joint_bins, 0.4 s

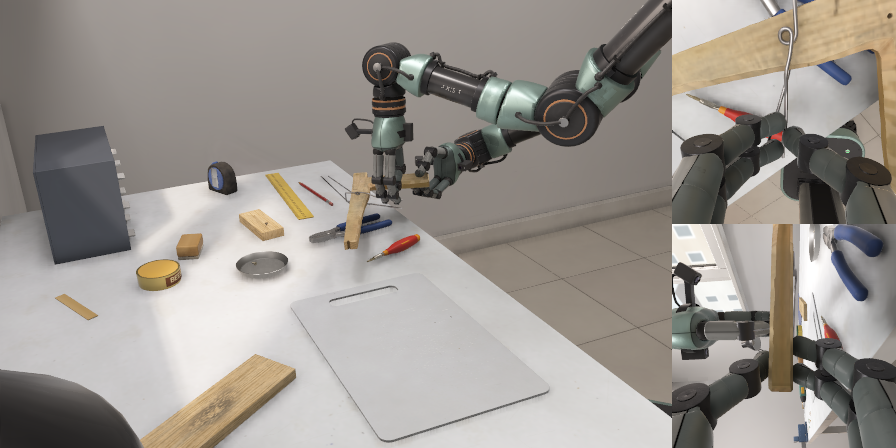R joints 23 -7 43 91 -74 65, 545 59 843, 21 98 1, -1 1 -100, 9, tips 0 -14 145, 12 12 146, -12 11 146. L joints 31 -11 75 -13 -108 91, 564 172 851, -3 6 -100, -2 -100 -6, 0, tips 0 7 145, 12 -7 147, -12 -7 146. Torso joints 733. Camera 149 1296 1302, 39 -83 -39, -91 -41 -6

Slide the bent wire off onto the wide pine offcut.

128 128 128 128 128 128 0 128 128 128 128 128 128 128 128 128 127 130 130 130 127 128 0 128 128 128 128 128 128 128 128 128 128
